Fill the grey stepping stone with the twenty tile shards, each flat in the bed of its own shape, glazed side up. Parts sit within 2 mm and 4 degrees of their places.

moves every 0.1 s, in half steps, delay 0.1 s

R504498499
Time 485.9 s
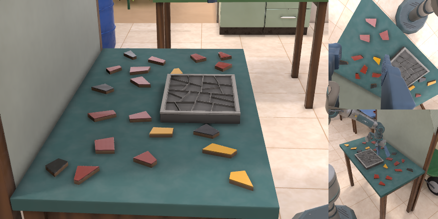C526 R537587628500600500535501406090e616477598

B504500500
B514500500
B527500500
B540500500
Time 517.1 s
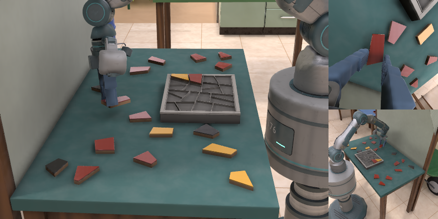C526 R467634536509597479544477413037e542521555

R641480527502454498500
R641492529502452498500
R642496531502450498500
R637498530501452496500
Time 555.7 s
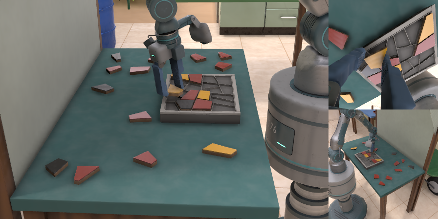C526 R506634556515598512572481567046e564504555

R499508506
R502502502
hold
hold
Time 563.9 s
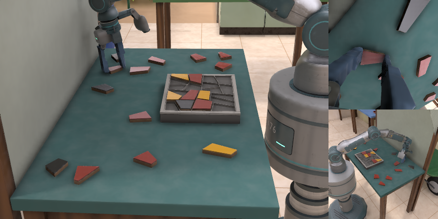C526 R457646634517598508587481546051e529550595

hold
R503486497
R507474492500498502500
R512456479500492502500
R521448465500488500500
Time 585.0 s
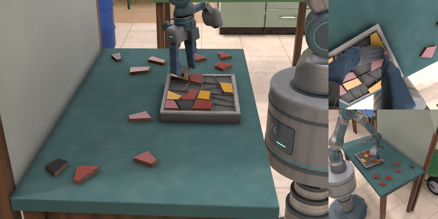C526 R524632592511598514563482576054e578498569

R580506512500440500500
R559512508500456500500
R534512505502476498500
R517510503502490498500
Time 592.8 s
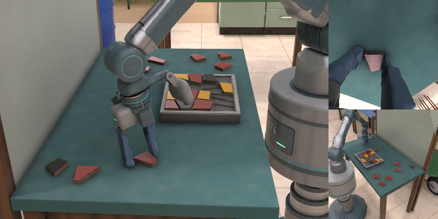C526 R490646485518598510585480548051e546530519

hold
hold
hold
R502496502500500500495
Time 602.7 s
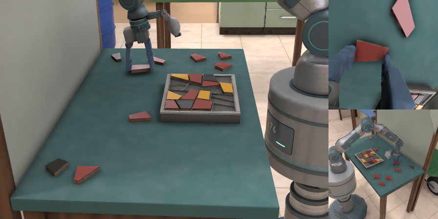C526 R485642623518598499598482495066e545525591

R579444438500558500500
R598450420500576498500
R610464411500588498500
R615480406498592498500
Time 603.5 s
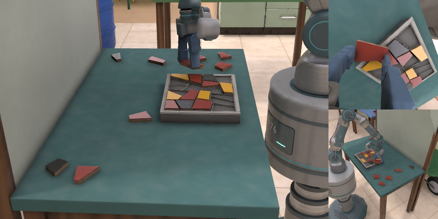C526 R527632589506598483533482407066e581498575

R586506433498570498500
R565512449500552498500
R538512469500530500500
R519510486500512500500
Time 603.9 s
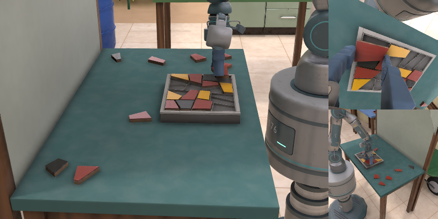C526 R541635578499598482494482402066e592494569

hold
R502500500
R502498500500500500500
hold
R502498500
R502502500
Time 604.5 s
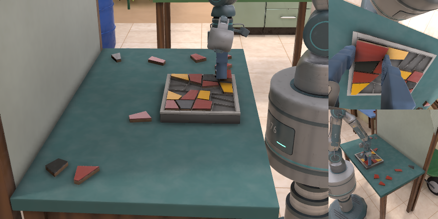C526 R542636578499598481493481402066e591494569

R502506500
R502508500
R502508500
R502508500
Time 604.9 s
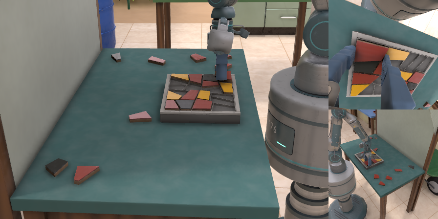C526 R542637578499598481493481402066e589495570

R502506500
hold
R504500499
hold
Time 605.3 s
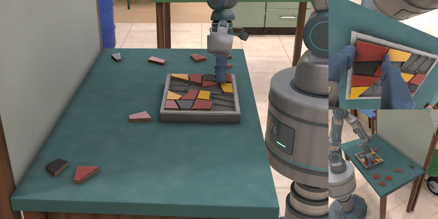C526 R542639578499598481493481402066e588495571

hold
R502498500500502500500
hold
hold
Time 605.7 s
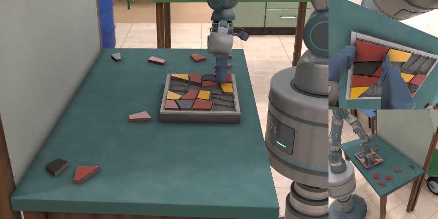C526 R542639578499598482492482402066e588495571

hold
R503498497
R503496497
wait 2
R502498498
hold
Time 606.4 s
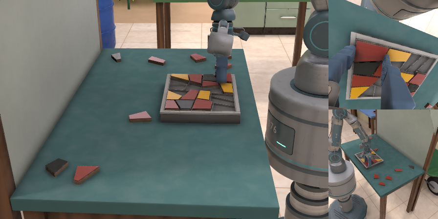C526 R542639577499598482492481402066e589495570

R502498500500500500510
R502498500500500500505
hold
hold
hold
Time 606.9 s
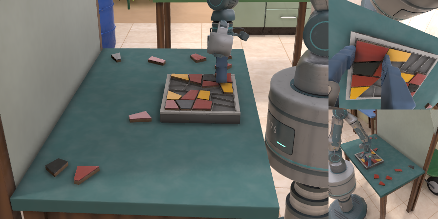C526 R542639577499598482492482402066e588495571

hold
hold
hold
R502490500
R503480503500502502500
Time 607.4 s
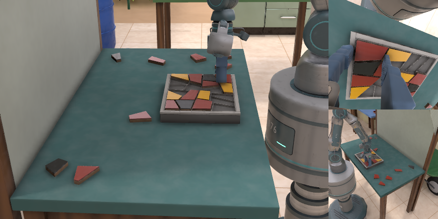C526 R542639577499598482492482402071e589495570

R505472525500512502500
R507472554500526500494
R507480592500546500500
R508494625500562500500
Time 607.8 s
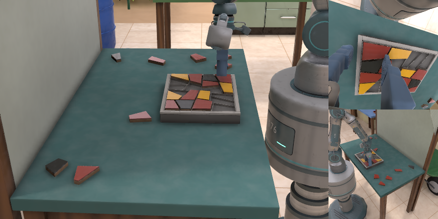C526 R542634585496598482480481404071e594494572

R512512643502570498500
R512526645502572498500
R511534630504564499500
R511534610504554499500
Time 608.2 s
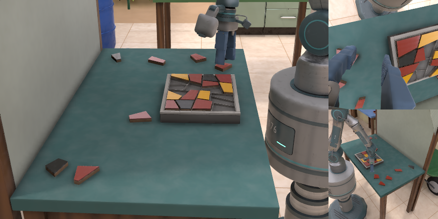C526 R544637614488598484436480425065e590497586

R509528570504536499500
R505520534504518499500
R502510510
hold
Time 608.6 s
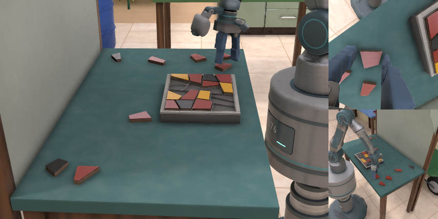C526 R545642627486598488422481441065e588500593

hold
hold
R503500497
R503504495
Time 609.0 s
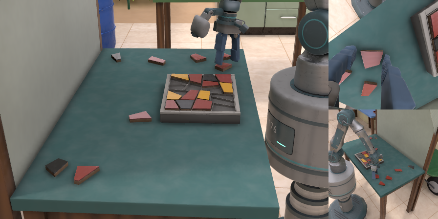C526 R545643627486598489422482441065e588500593

R503508495
R502510498
R502510498
R502508500
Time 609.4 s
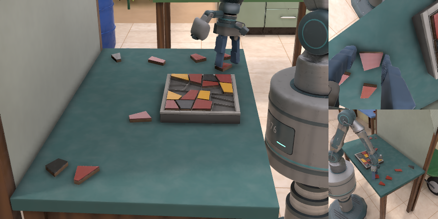C526 R545645626486598489422482440065e586501595

R504508499
R504506499
R502506498
R502504498
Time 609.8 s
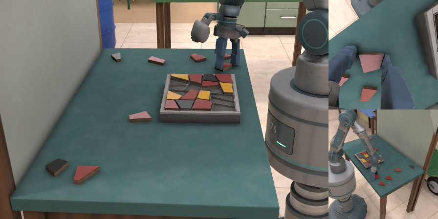C526 R546647626486598489422482441065e585502596

R502504500
R502504500
R502498500
hold
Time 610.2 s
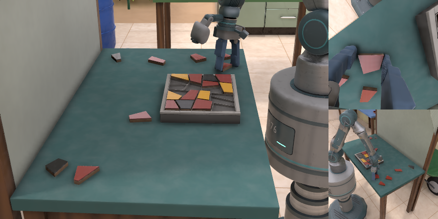C526 R545648626486599490422483440065e585502596

hold
hold
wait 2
R502494500
R502492500
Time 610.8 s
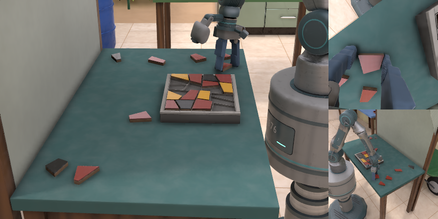C526 R545647626486598489422482440065e585502596

hold
R502496498500498500487
hold
hold
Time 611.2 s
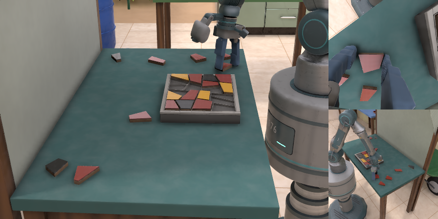C526 R545647626486598489422482440056e585502596

hold
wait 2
R502486500
R502474498500496500500
R500458492500488500500
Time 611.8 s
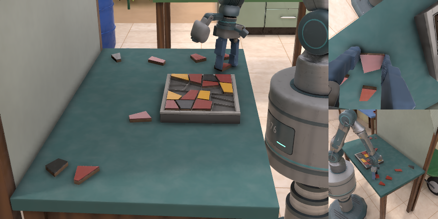C526 R545645626486598489422482440056e587501594

R497448486500476500500
R492446481500462500500
R488452474498450500500
R485466466498436500500
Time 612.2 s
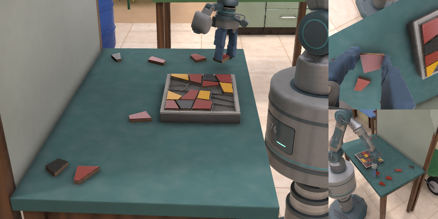C526 R544635623489598487437483425056e590497587

R483480461498424500500
R480492455498412500500
R479496451498404500500
R479498449498398500500
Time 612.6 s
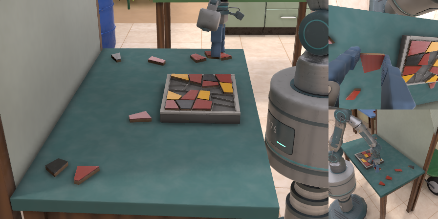C526 R540632615498598482489482402056e587498584

R479498449500396500500
R477498450500396500500
R477496450498396500500
R477496452498396500500
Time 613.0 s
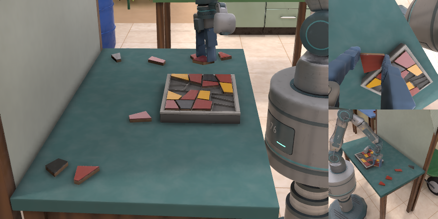C526 R534632603513598487566482427056e581499579

R477498452498398502500
R475498450498398502500
R476498452498396500500
R476498452500396500500
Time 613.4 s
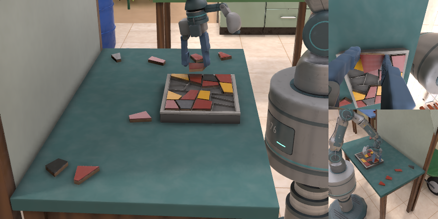C526 R529632594518598497597482484056e577499573

R476498454500400502500
R476496456498408502500
R478496462498418500500
R481500467498430500500
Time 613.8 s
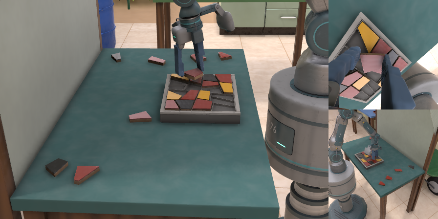C526 R524632585516598509584482551056e576499566

R486502472500442500500
R490508480500458502500
R493512485498470502500
R498512492498482500500
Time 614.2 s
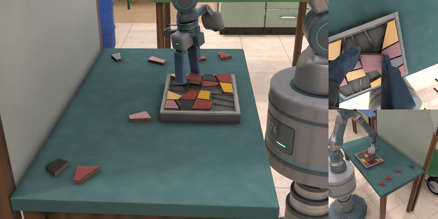C526 R520634580511598515559481579056e575499564

R501508496500492500500
R502504498
hold
hold
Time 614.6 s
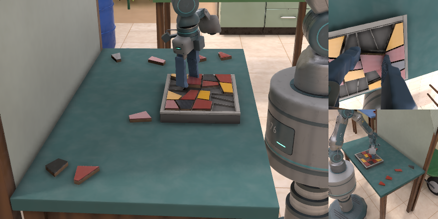C526 R520636579510598515554481582056e573500564

hold
R502500500
R502504498
R502508498
R502508498
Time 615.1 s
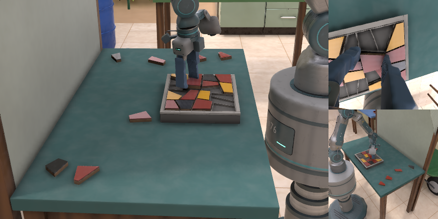C526 R520637579510598515554482582056e572500564

R502508500
R504506499
R504504499
R502500500
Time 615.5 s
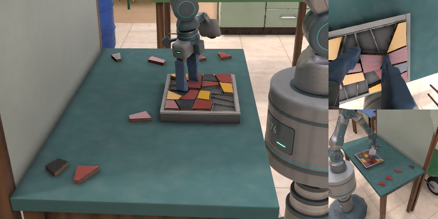C526 R520639579510598515554482582056e571501564

hold
hold
R502498500500500500510
R502498500500500500506
hold
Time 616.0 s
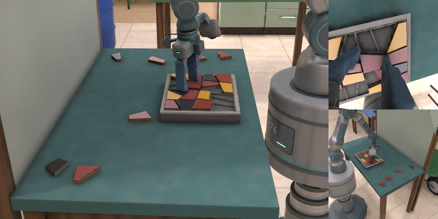C526 R520639579510598515554482582061e571501564

hold
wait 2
R502490500
R502480498
R494472491500496500500
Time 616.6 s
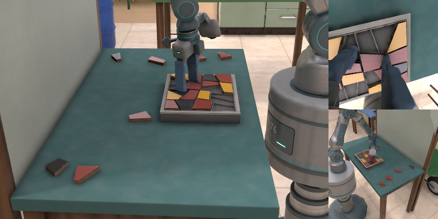C526 R520638579510598515554482582062e572500564

R483470479500488500489
R453476451500474500500
R423486424502458500500
R402496404502448500500
